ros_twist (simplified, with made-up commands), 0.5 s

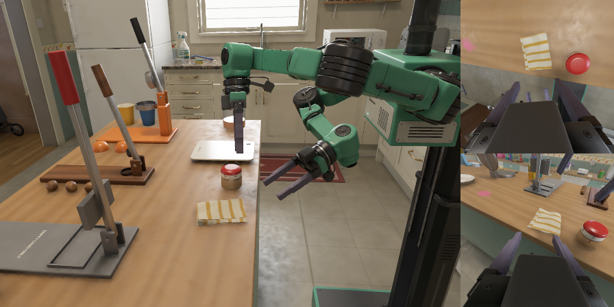R 417 193 61, 80 41 -43, 45 -89 0, 67. L 510 160 157, -4 33 -94, 13 -93 -34, 75. Camera 445 932 485, 10 -91 -41, -99 -10 -2

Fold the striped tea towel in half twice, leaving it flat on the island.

right_twist: {linear: {x: -0.035, y: -0.042, z: 0.015}, angular: {x: -0.09, y: 0.17, z: 0.04}}
right_gripper: {position: 0.080}
left_twist: {linear: {x: -0.027, y: 0.004, z: 0.062}, angular: {x: -0.06, y: -0.01, z: 0.00}}
left_gripper: {position: 0.080}
